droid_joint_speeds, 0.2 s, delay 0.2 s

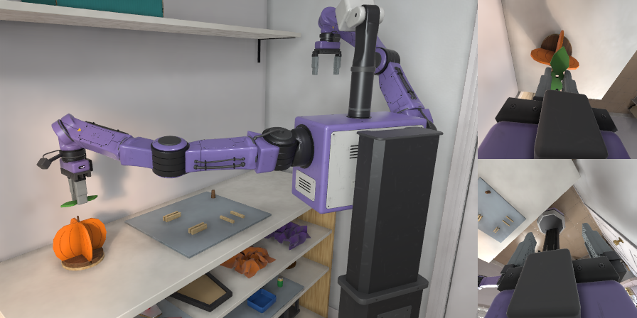R joints 147 0 13 33 57 -154 73, 539 -199 555, 0 0 -100, 0 -100 0, 94. L joints 112 93 80 51 -55 -123 -63, 308 781 202, 0 -1 -100, -89 -46 1, 25. Torso joints 771. Base. Camera -780 662 599, 91 -32 -27, -34 -94 0

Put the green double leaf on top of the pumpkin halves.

[-0.01, 0.00, 0.00, -0.01, 0.01, -0.01, 0.01, 0.00, -0.06, -0.02, -0.09, -0.02, 0.02, 0.12, -0.07, 1.00, 0.000, 0.000, 0.000, 0.00]
